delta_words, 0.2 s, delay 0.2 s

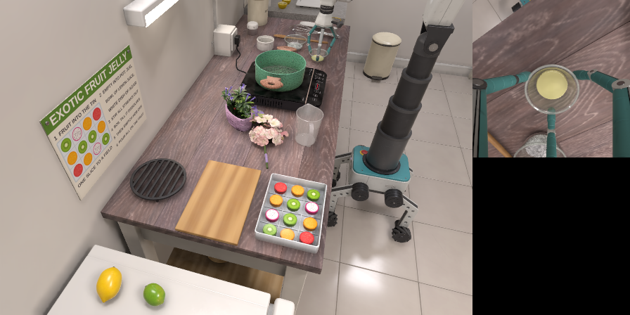R 401 772 1533, 0 100 0, -97 0 -23, 78, tips 0 -44 199, 40 23 200, -40 24 200. Base. Camera 808, 0 69 72, 100 0 0

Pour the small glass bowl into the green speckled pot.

R left 30 up 71 near 40 tipnear 2 tipleft 1 close 15t500506499i491495499m508495499 B500500500
